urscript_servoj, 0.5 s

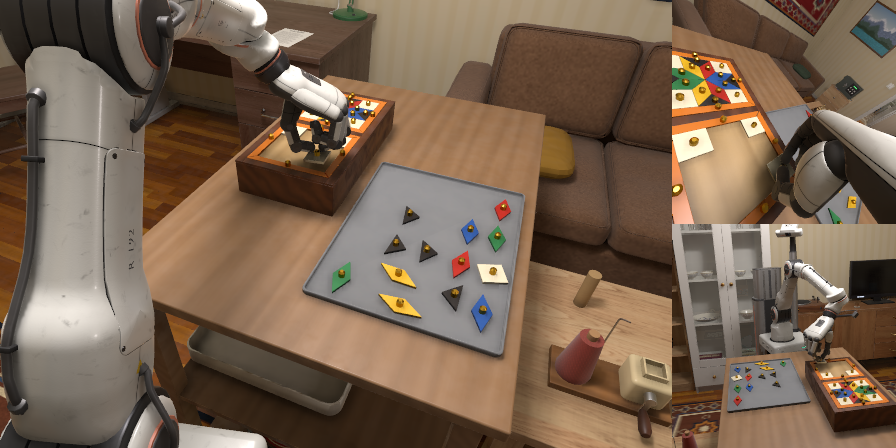R joints -3 26 84 -62 78 71, 706 -92 106, -1 -1 -100, 28 -96 0, 0, tips 24 51 155, 26 78 157, 9 62 100, -14 58 89, -30 56 80. Torso joints 342. Base. Camera -87 -218 578, 77 8 -63, 13 -99 3
servoj([-0.0525, 0.4612, 1.4737, -1.0873, 1.3592, 1.2330])
rq_move(255)
set_thumb([0.024, 0.051, 0.155])
set_index([0.026, 0.078, 0.157])
set_middle([0.009, 0.062, 0.100])
set_ring([-0.014, 0.058, 0.089])
set_little([-0.030, 0.056, 0.080])
set_torso([0.342])
set_base([0.000, 0.000, 0.0000])

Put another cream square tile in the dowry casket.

servoj([-0.0287, 0.4758, 1.4499, -1.0293, 1.3607, 1.2126])
rq_move(254)
set_thumb([0.024, 0.054, 0.154])
set_index([0.026, 0.076, 0.156])
set_little([-0.030, 0.056, 0.081])
set_base([0.000, 0.000, 0.0001])
